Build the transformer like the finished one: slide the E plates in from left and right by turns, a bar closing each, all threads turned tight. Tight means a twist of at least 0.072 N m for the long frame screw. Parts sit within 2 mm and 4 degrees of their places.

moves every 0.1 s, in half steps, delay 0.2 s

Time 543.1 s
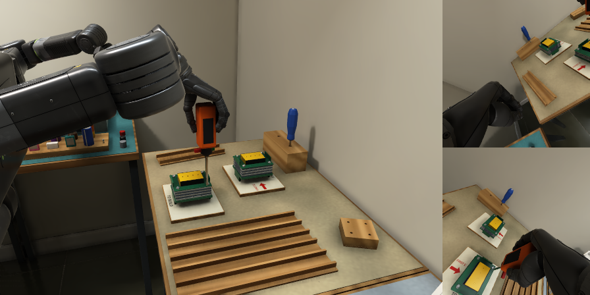C524 R491573447502600494595500531036t514521624i520571626m504572625r487573621l472568609e477522363 L429578519501600500405501469000t514459625i521449626m504448625r487449622l473447609e331546531

R502510497
hold
hold
hold
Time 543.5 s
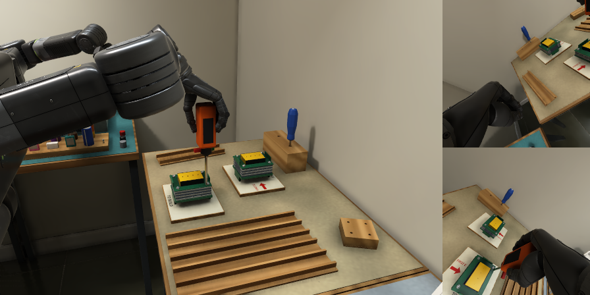C524 R491573447502600494595500531036t514521624i520571626m504572625r487573621l472568609e477523363 L429578519501600500405501469000t514459625i521449626m504448625r487449622l473447609e331546531

hold
hold
hold
hold
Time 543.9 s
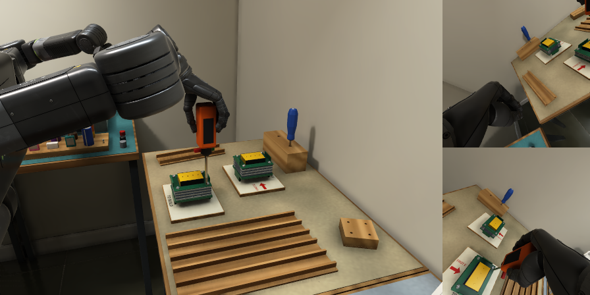C524 R491573447502600494595500531036t514521624i520571626m504572625r487573621l472568609e477523363 L429578519501600500405501469000t514459625i521449626m504448625r487449622l473447609e331546531

hold
hold
hold
hold
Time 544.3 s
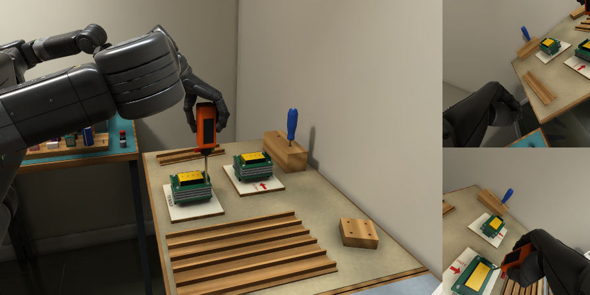C524 R491573447502600494595500531036t514521624i520571626m504572625r487573621l472568609e477523363 L429578519501600500405501469000t514459625i521449626m504448625r487449622l473447609e331546531

hold
hold
hold
R500510496
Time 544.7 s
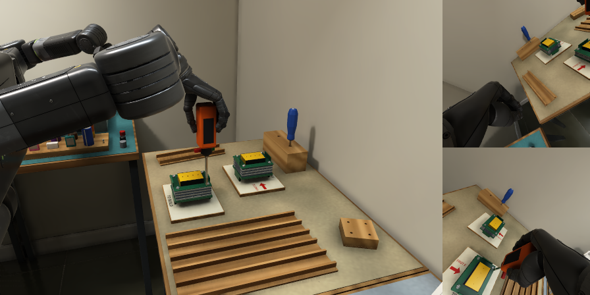C524 R491573447502600494595500531036t514521624i520571626m504572625r487573621l472568609e477523363 L429578519501600500405501469000t514459625i521449626m504448625r487449622l473447609e331546531

hold
R500512496
hold
hold
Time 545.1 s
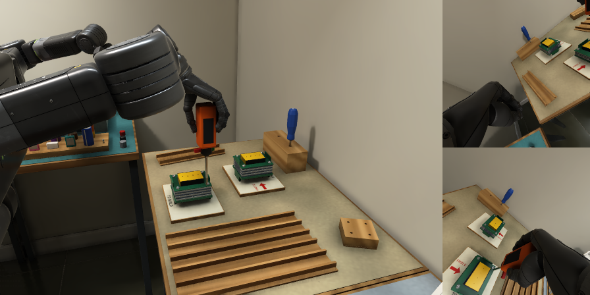C524 R491573447502600494595500531036t514521624i520571626m504572625r487573622l472568609e477523363 L429578519501600500405501469000t514459625i521449626m504448625r487449622l473447609e331546531

hold
hold
Rt503539486i501479493m500488496r500495499
hold
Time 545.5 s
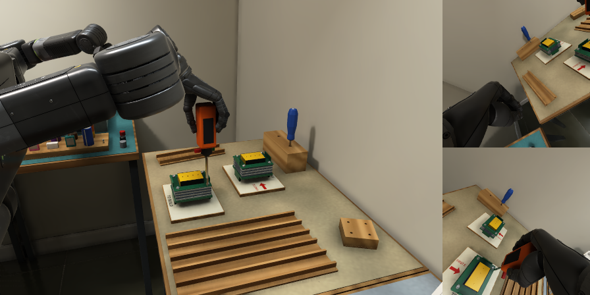C524 R491573447502600494595500531036t514521624i520571626m504572625r487573621l472568609e477523363 L429578519501600500405501469000t514459625i521449626m504448625r487449622l473447609e331546531

hold
R501512498
hold
hold
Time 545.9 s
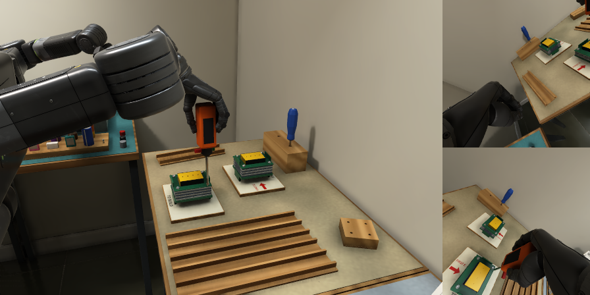C524 R491573447502600494595500531036t514521624i522571625m503572625r487573621l472568609e477523363 L429578519501600500405501469000t514459625i521449626m504448625r487449622l473447609e331546531

R500512496
hold
hold
Rt504539486i499480494
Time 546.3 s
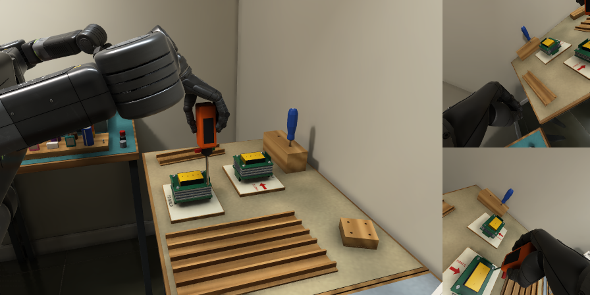C524 R491573447502600494595500531036t514520624i522571625m503572625r487573621l472568609e477523363 L429578519501600500405501469000t514459625i521449626m504448625r487449622l473447609e331546531

hold
hold
hold
hold
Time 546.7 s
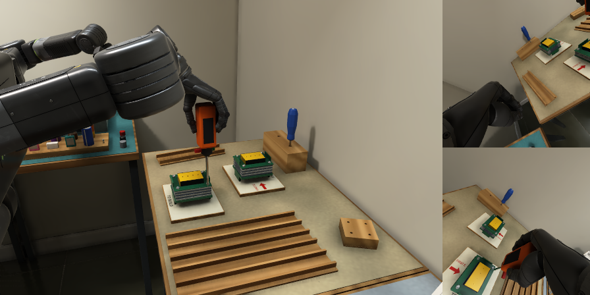C524 R491573447502600494595500531036t514521624i521571625m503572625r487573621l472568609e477523363 L429578519501600500405501469000t514459625i521449626m504448625r487449622l473447609e331546531

R502514497
hold
hold
R500514496
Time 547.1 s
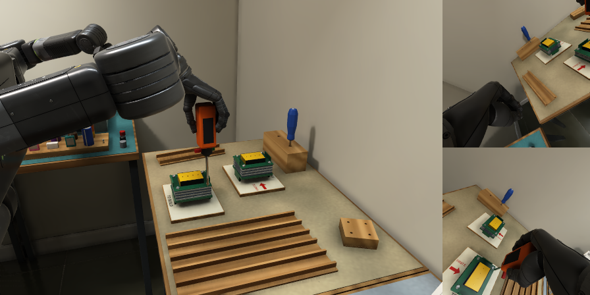C524 R491573447502600494595500531036t514521624i521571625m503572625r487573621l472568609e477523363 L429578519501600500405501469000t514459625i521449626m504448625r487449622l473447609e331546531

hold
hold
hold
hold
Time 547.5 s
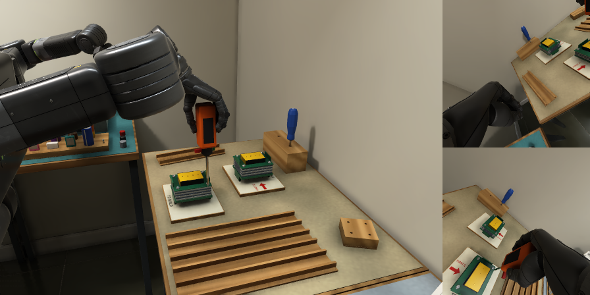C524 R491573447502600494595500531036t514520624i521571625m503572625r487573621l472568609e477523363 L429578519501600500405501469000t514459625i521449626m504448625r487449622l473447609e331546531

hold
hold
hold
hold
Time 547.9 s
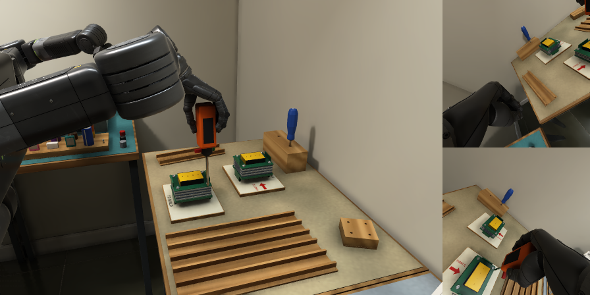C524 R491573447502600494595500531036t514520624i521571625m503572625r487573621l472568609e477523363 L429578519501600500405501469000t514459625i521449626m504448625r487449622l473447609e331546531

hold
hold
hold
hold
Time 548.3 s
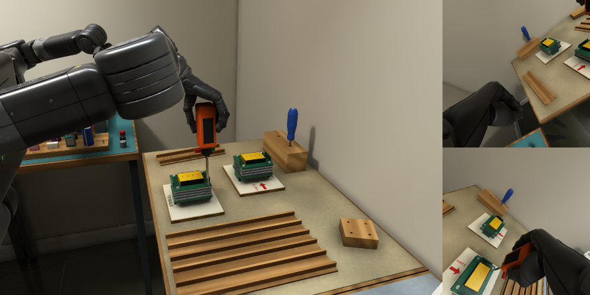C524 R491573447502600494595500531036t514520624i521571625m503572625r487573621l472568609e477523363 L429578519501600500405501469000t514459625i521449626m504448625r487449622l473447609e331546531

hold
Rt505539486i499479494r501495499
hold
hold
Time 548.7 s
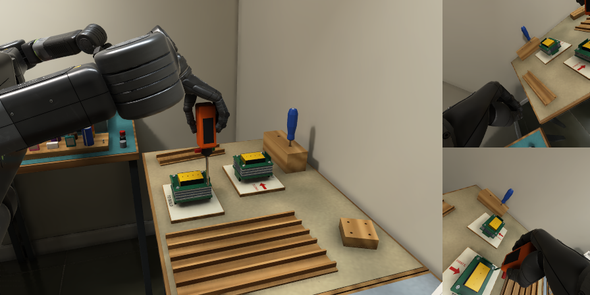C524 R491573447502600494595500531036t514520624i521571625m503572625r487573621l472568609e477523363 L429578519501600500405501469000t514459625i521449626m504448625r487449622l473447609e331546531

hold
R501506498
R499504497
hold
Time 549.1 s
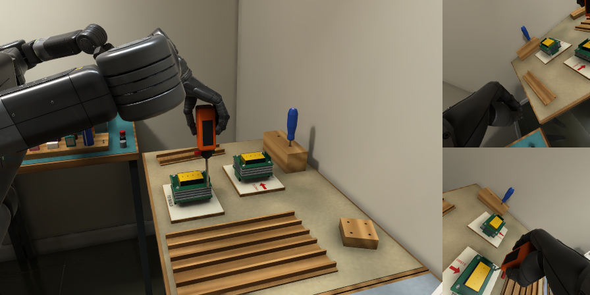C524 R491575447502600494595500531036t516521624i520571626m503572625r487572621l472568609e477523363 L429578519501600500405500469000t514459625i521449626m504448625r487449622l473447609e331546531

Rt501539486i500478493r500497500
hold
hold
hold
hold
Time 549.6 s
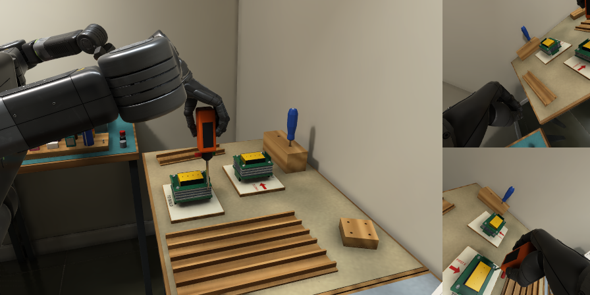C524 R491576447502600494595500531036t516521624i520572626m503572625r487572621l472568609e477524363 L429578519501600500405501469000t514459625i521449626m504448625r487449622l473447609e331546531

R498496499503500499500
R500496500
Rt500538486r500496499
hold
hold
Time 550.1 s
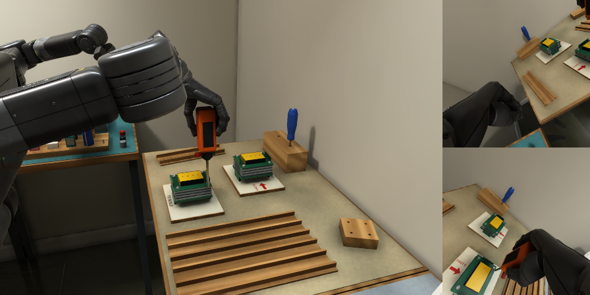C524 R492576447502600494595500531036t516521624i520572626m503572625r487572621l472568609e477524363 L429578519501600500405500469000t514459625i521449626m504448625r487449622l473447609e331546531

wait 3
R499494497
R499492497
R498488499
R498486499
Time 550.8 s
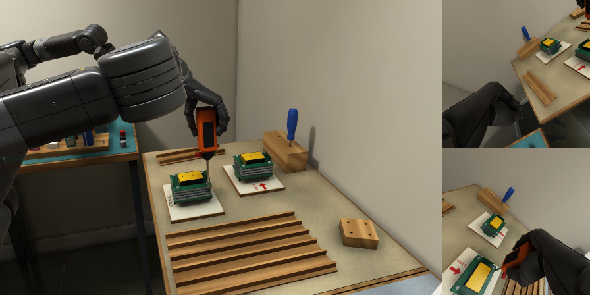C524 R492575447502600494595500531036t515521624i520571626m503572625r487572621l472568609e477524363 L429579519501600500405500469000t514459625i521449626m504448625r487449622l473447609e331546531

R498484499
R499482497
R499480497
R499478497
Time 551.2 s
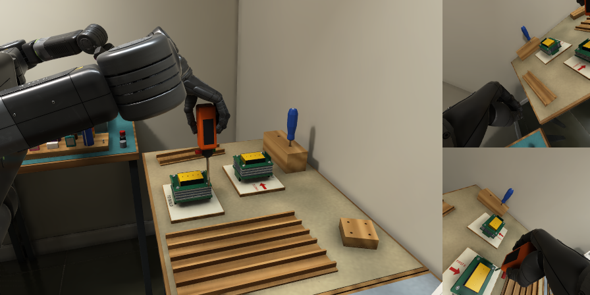C524 R492573447502600494595500531036t515521624i520571626m503572625r487572621l472568609e477523363 L429579519501600500405500469000t514459625i521449626m504448625r487449622l473447609e331546531

R499478497e495486504
R498480496t500538485e495486504
R492482497e494484506
R485486498
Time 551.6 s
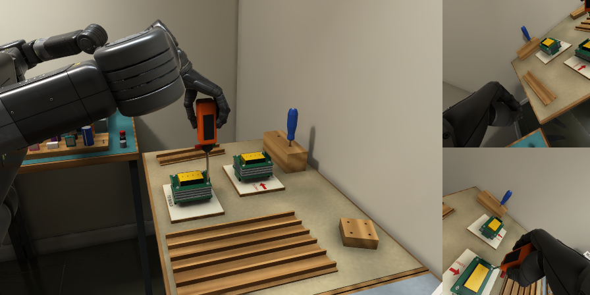C524 R492570447502600495595500531036t515521624i520571626m503572625r487572621l472568609e476521362 L429578519501600500405500469000t514459625i521449626m504448625r487449622l473447609e331546531

R479488499
R477492500
R484494499
R491494499
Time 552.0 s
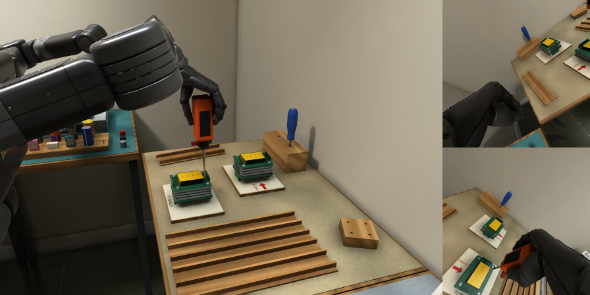C524 R489568447502600495595500531036t514521624i520571625m503572625r487573621l472568609e475519363 L429579519501600500405500469000t514459625i521449626m504448625r487449622l473447609e331546531

R497496498
hold
hold
R499496497
hold
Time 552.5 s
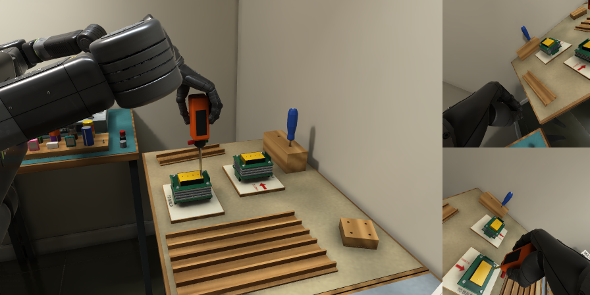C524 R487568448502600495595500531036t514521624i520571625m503572625r487573621l472568609e475519363 L429579519501600500405500469000t514459625i521449626m504448625r487449622l473447609e331546531

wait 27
R510500495
R520504494502500501500
R523508493
R518508495502502501500
R509506496
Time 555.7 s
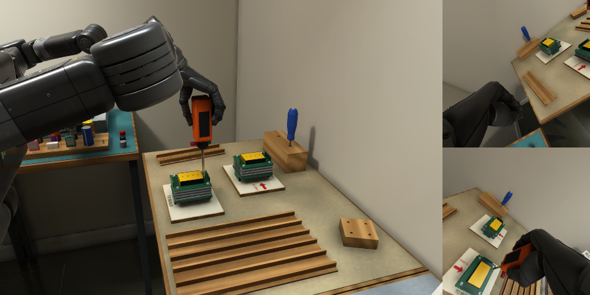C524 R490569447501600495595500531036t514521624i520571625m503572625r487573621l472568609e476520362 L429579519501600500405500469000t514459625i521449626m504448625r487449622l473447609e331546531

R502506497
R499504497
R498504496
R499504497
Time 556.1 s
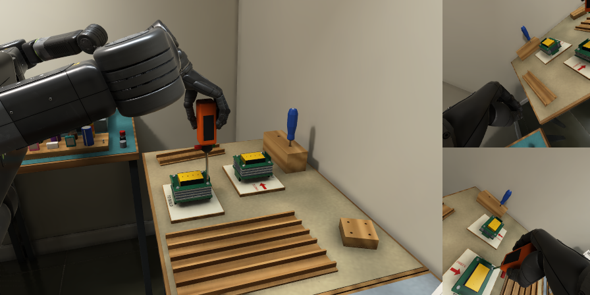C524 R491571447501600496595500530036t514521624i520571625m503572625r487573621l472568609e476521362 L429579519501600500405500469000t514459625i521449626m504448625r487449622l473447609e331546531

R499504497
hold
hold
R499502497
hold
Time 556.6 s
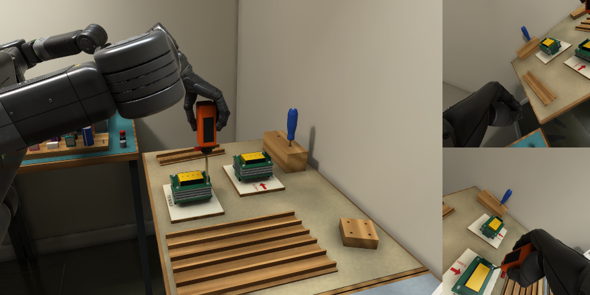C524 R491572447501600496595500530036t514521624i520571625m503572625r487573621l472568609e476522362 L429578519501600500405500469000t514459625i521449626m504448625r487449622l473447609e331546531

hold
hold
R499502497
hold
hold
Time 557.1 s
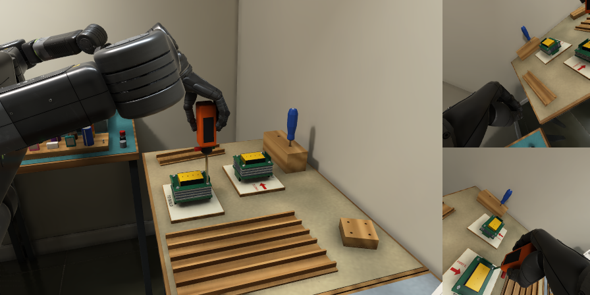C524 R491572447501600496595500530036t514521624i520571625m503572625r487573621l472568609e477522362 L429579519501600500405500469000t514459625i521449626m504448625r487449622l473447609e331546531

R499500497
hold
hold
hold
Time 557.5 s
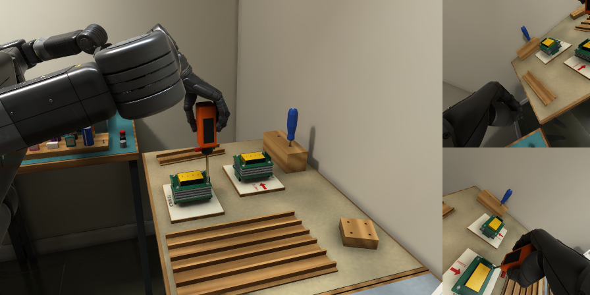C524 R491572447501600496595500530036t514521624i520571625m503572625r487573621l472568609e477522362 L429578519501600500405500469000t514459625i521449626m504448625r487449622l473447609e331546531

hold
hold
R499502497
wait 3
R499502497
hold
hold
R499502497
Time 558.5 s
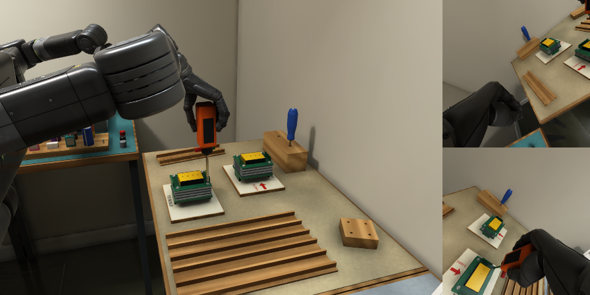C524 R491573447501600496595500530036t514521624i520571625m503572625r487573621l472568609e477522362 L429579519501600500405500469000t514459625i521449626m504448625r487449622l473447609e331546531

Rt504539486m501488496r500495500
hold
hold
hold
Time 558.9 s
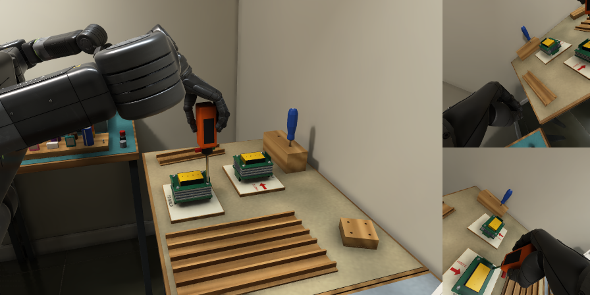C524 R491573447502600496595500530036t512521624i520571625m503572625r486574622l472568609e477522362 L429578519501600500405500469000t514459625i521449626m504448625r487449622l473447609e331546531

hold
R499504497t505539486r501493499
hold
hold
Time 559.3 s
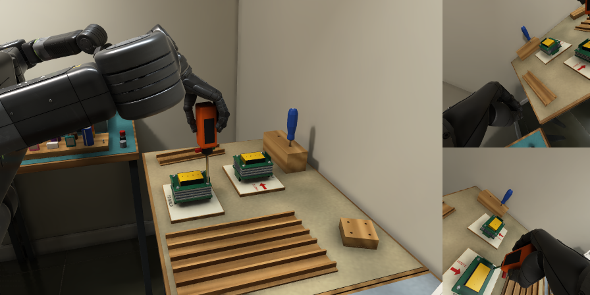C524 R491573447502600496595500531036t511520624i521570625m503572625r486575622l472568609e477522362 L429579519501600500405500469000t514459625i521449626m504448625r487449622l473447609e331546531

Rt509539486
hold
hold
Rt511540486i499481494r500492498
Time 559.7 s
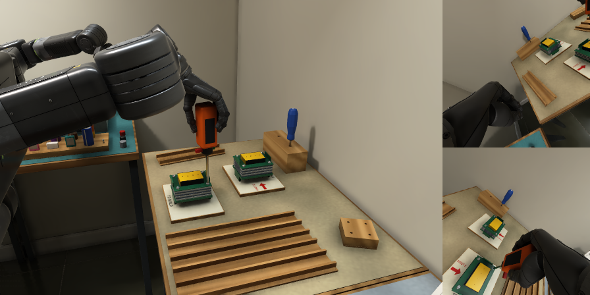C524 R491573447502600496595500531036t509520624i521569625m504572625r487575622l472568609e477522362 L429578519501600500405501469000t514459625i521449626m504448625r487449622l473447609e331546531

hold
R499506497
Rt510540485r500494499
hold
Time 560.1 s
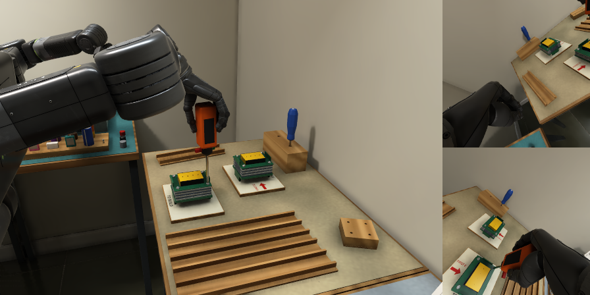C524 R491573447502600496595500531036t512520624i520570625m504572625r487574622l472568609e477522362 L429578519501600500405501469000t514459625i521449626m504448625r487449622l473447609e331546531

R502506497
hold
Rt513541485
hold
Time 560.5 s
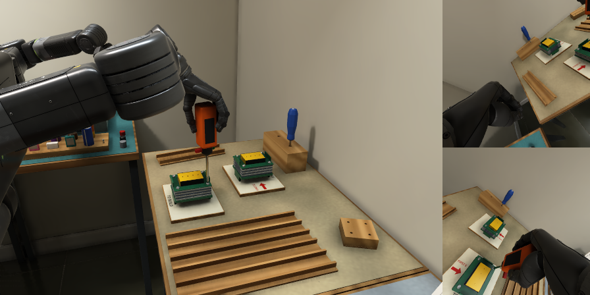C524 R491573447502600496595500532036t510520624i521569625m504572625r487575622l472568609e477522362 L429578519501600500405501469000t514459625i521449626m504448625r487449622l473447609e331546531

Rt517541485i499483495r500492498
Rt519541485
hold
R503506495t520542484r500493499
hold
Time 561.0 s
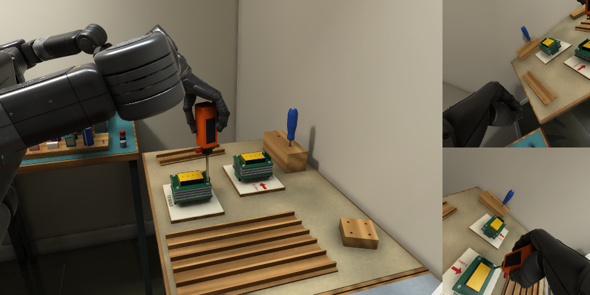C524 R491573447502600496595500533036t508519624i521568625m504573625r486577622l472568609e477523361 L429578519501600500405501469000t514459625i521449626m504448625r487449622l473447609e331546531

hold
Rt521542484
hold
hold
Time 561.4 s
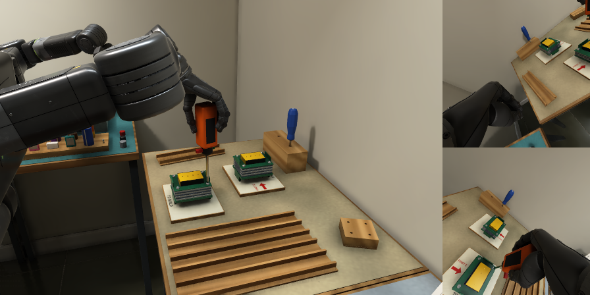C524 R491573447502600496595500533036t509520624i521568625m504573625r486576622l472568609e477523361 L429578519501600500405501469000t514459625i521449626m504448625r487449622l473447609e331546531

hold
hold
hold
R500506496500490500500
R499506494500474500500
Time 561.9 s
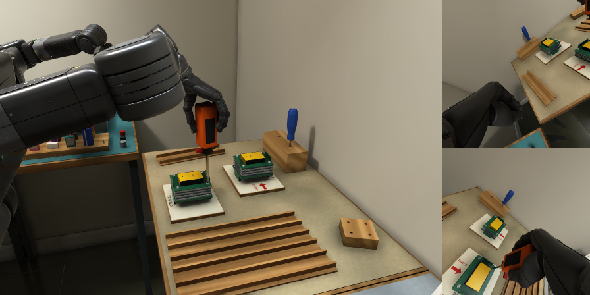C524 R491573447501600496595500533036t510519624i521569625m504573625r486576622l472568609e477523361 L429578519501600500405501469000t514459625i521449626m504448625r487449622l473447609e331546531

R497506493502464501500
R496506495502464501500t517541484i499480494r501494499e505510470
R496506495499464502500
R496506495499464502500i499477493r501495499
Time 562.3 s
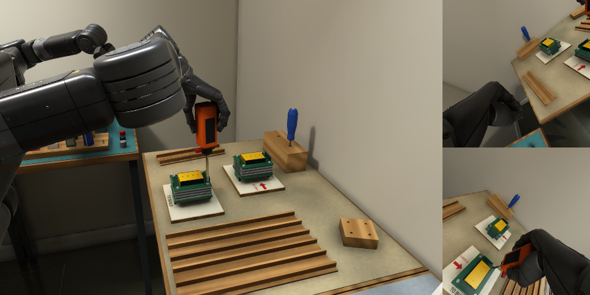C524 R491573446502600496588500547036t516521624i521571625m504572625r486574622l472568609e478524357 L429578519501600500405501469000t514459625i521449626m504448625r487449622l473447609e331546531

R498506496500476500500
R498506496t505538485i500475492
Rt502537485m500490497r500498500
hold
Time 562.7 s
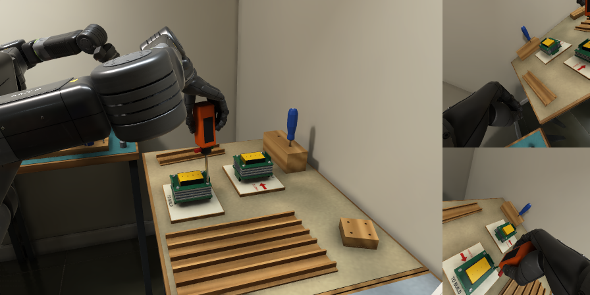C524 R490573446503600497574500567034t526522624i520573625m504571624r487569621l472568609e478526351 L429578519501600500405500469000t514459625i521449626m504448625r487449622l473447609e331546531

Rt500537485
Rt499537485r501498500
R500506496499500502500t498537486
R500506496499494502500
R499506494499486502500t497537486r500497500
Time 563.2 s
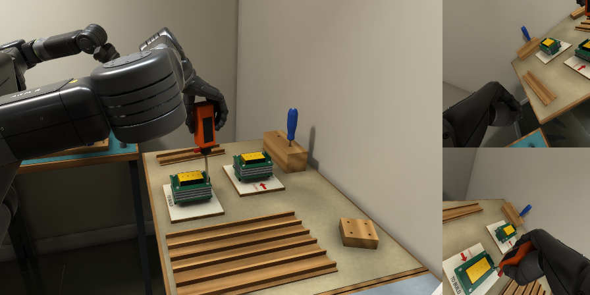C524 R490573446504600497574499567034t525522624i521573625m503570624r487568621l472568609e478526351 L429578519501600500405501469000t514459625i521449626m504448625r487449622l473447609e331546531

R499504494t496537486
R500502496499494502500t495537486
R499498497t494537486r501496499
R498494499
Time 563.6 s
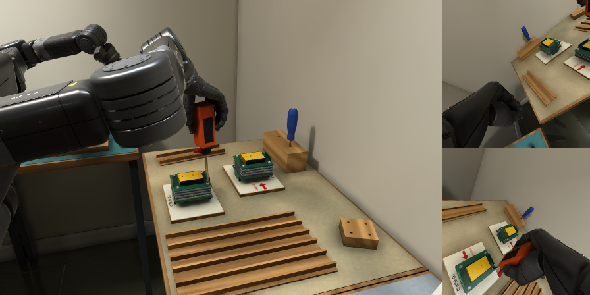C524 R490573446504600497570500572034t524522624i520573625m503570624r487568622l472568609e479527350 L429578519501600500405501469000t514459625i521449626m504448625r487449622l473447609e331546531

R498490499t494537485
R499484497
R499478497t494538485m501490497
R499476497
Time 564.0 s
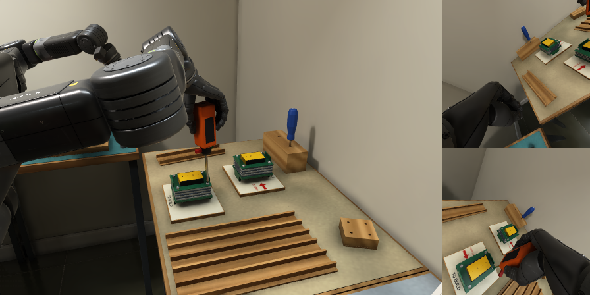C524 R490572446503600497569500572035t521521624i520572625m503571625r487569622l472568609e479527350 L430579519501600500405500469000t514459625i521449626m504448625r487449622l473447609e331546531

R499476497
R499478497i500477493
R499482497
R498486499
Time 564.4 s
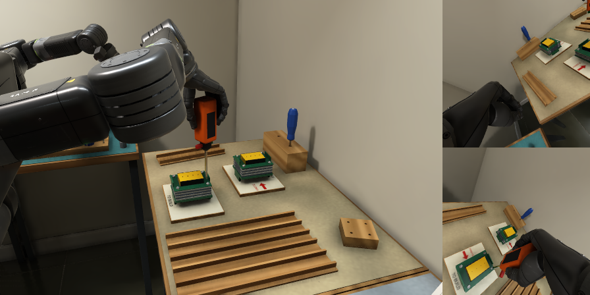C524 R490569446503600497569501572036t517521624i521571625m503571625r487571623l472568609e478525350 L429578519501600500405500469000t514459625i521449626m504448625r487449622l473447609e331546531

hold
hold
R499496497
Rt498538485i499478493
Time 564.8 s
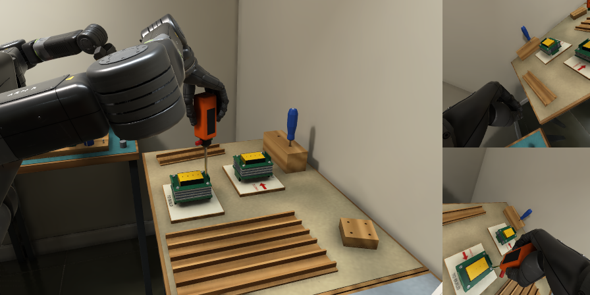C524 R490567446503600497569500572036t517521624i521571625m504572625r487571623l472568609e478524350 L429579519501600500405500469000t514459625i521449626m504448625r487449622l473447609e331546531

hold
hold
hold
hold
hold
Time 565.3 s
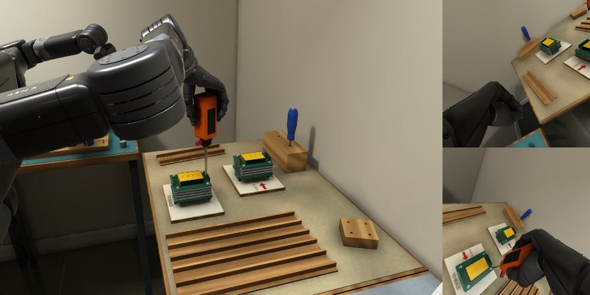C524 R490567446503600497569500572036t515520624i521571625m504572625r487572623l472568609e478524350 L429579519501600500405500469000t514459625i521449626m504448625r487449622l473447609e331546531

hold
hold
hold
R499496497
hold
hold
Rt498539486r501491497
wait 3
Ri499480494r501492497
